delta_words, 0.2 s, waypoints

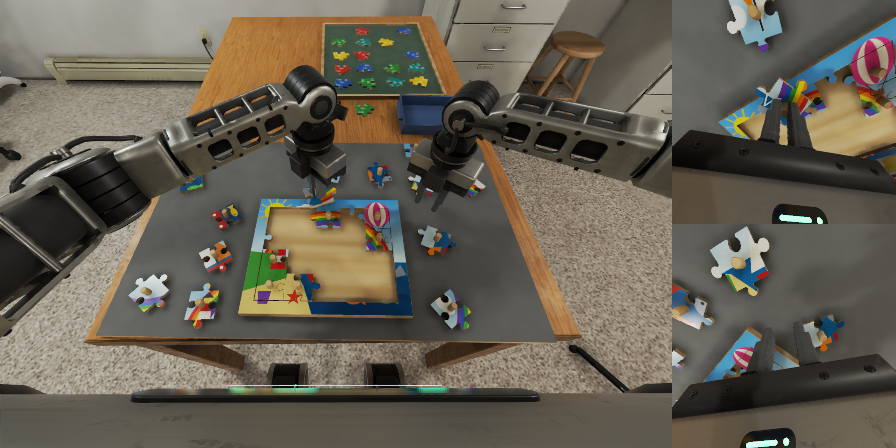R 189 446 344, 0 100 0, 81 0 -59, 26. L -38 435 365, 0 100 1, 70 1 -71, 10. Base. Head 0 57. Camera 514, 0 84 54, 100 0 0

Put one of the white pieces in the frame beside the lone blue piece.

R right 42 away 27 tipaway 0 L right 40 near 44 tipnear 1 ccw 22 close 10 B500500500
